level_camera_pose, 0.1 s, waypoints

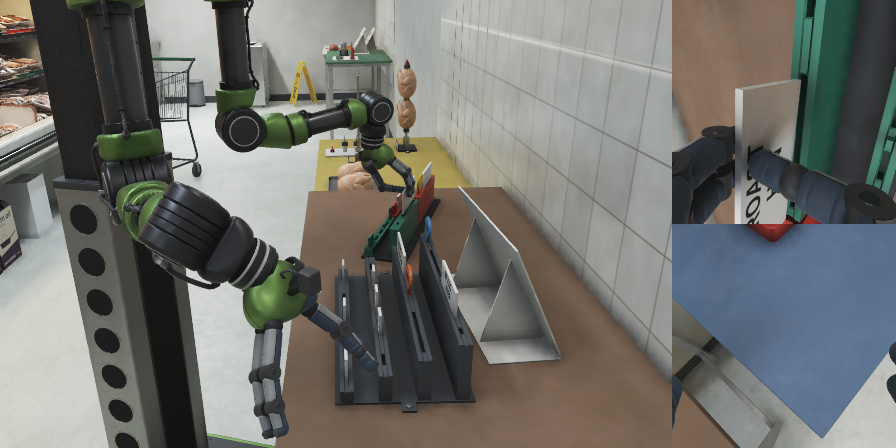R -24 408 537, 42 81 -40, -69 0 -72, 126, tips 0 -75 146, 12 74 147, -12 74 147. L 158 492 1458, 54 83 -13, -77 55 31, 0, tips 0 -11 134, 12 -23 150, -12 -23 150. Base. Camera 622, -1 37 93, 100 2 0
R494602384542581460431500428126t500500500i500500500m500500500 L540623614554583487423555531000t500500500i500500500m500500500 B500500500

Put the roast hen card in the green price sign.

R494602384542582460431500427126 L540626614554583488423555532000t500497498i500507499m500506499
